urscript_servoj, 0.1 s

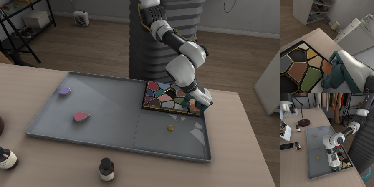R joints 21 -6 74 28 -79 -66, 493 -90 28, 0 0 -100, 41 91 0, 24, tips 16 20 107, 17 74 108, 6 45 63, -10 43 56, -22 41 51. Torso joints 429. Base. Camera 828 -485 544, -65 29 -70, 36 93 5
servoj([0.3667, -0.0979, 1.2845, 0.4911, -1.3746, -1.1599])
rq_move(190)
set_thumb([0.016, 0.020, 0.107])
set_index([0.017, 0.074, 0.108])
set_middle([0.006, 0.045, 0.063])
set_ring([-0.010, 0.043, 0.056])
set_little([-0.022, 0.041, 0.051])
set_torso([0.429])
set_base([0.000, 0.000, 0.0000])

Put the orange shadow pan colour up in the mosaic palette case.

servoj([0.3683, -0.0971, 1.2706, 0.4929, -1.3630, -1.1668])
rq_move(230)
set_thumb([0.016, 0.026, 0.105])
set_index([0.018, 0.067, 0.106])
set_little([-0.021, 0.041, 0.051])
